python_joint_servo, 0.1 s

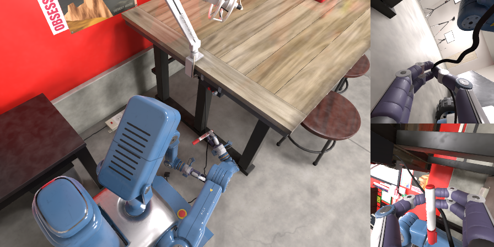R joints 105 -15 69 124 -98 19, 624 110 363, 15 91 38, 29 33 -90, 11, tips 0 -17 131, 12 11 130, -12 10 130. L joints 95 -4 96 111 -87 -30, 488 -20 132, 30 -95 -7, -43 -20 88, 0, tips 0 9 146, 12 -6 147, -12 -3 147. Torso joints 15. Camera -26 -311 1491, 43 40 -81, 71 -70 3
right.servo_j([1.829, -0.265, 1.209, 2.167, -1.716, 0.334])
right.gripper.move(0.011)
right.move_thumb(0.000, -0.017, 0.131)
right.move_index(0.012, 0.011, 0.130)
right.move_middle(-0.012, 0.010, 0.130)
left.servo_j([1.658, -0.069, 1.681, 1.944, -1.517, -0.524])
left.gripper.move(0.000)
left.move_thumb(0.000, 0.009, 0.146)
left.move_index(0.012, -0.006, 0.147)
left.move_middle(-0.012, -0.003, 0.147)
torso.move(0.015)

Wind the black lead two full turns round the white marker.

right.servo_j([1.787, -0.290, 1.149, 2.232, -1.675, 0.250])
right.gripper.move(0.000)
right.move_thumb(0.000, 0.007, 0.113)
right.move_index(0.012, -0.007, 0.119)
right.move_middle(-0.012, -0.007, 0.120)
left.servo_j([1.706, -0.125, 1.732, 2.012, -1.551, -0.463])
left.gripper.move(0.001)
left.move_thumb(0.000, -0.031, 0.116)
left.move_index(0.012, 0.027, 0.126)
left.move_middle(-0.012, 0.028, 0.125)
